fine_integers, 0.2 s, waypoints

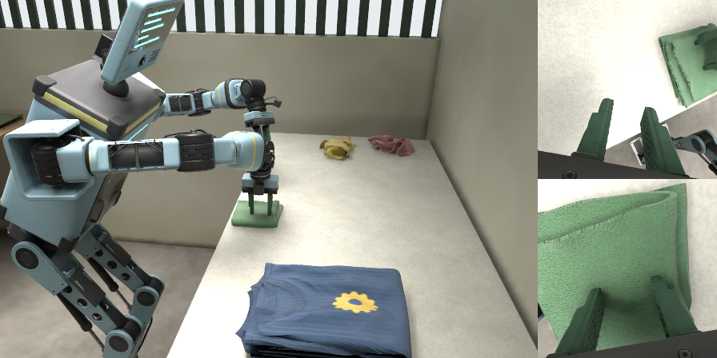R 521 81 831, 1 0 -100, 100 0 1, 46. L 502 322 966, 26 -40 -88, -56 -81 20, 28. Base. Camera 710 -1223 1540, -11 90 -41, 99 13 0
52131,8134,83072,22157,22152,114,4624,50219,32214,96646,26645,-7615,5328,2833,0,0,0

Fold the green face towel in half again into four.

52132,8134,82922,22158,22152,112,4626,50226,32216,96641,26645,-7616,5327,2833,-3,16,0
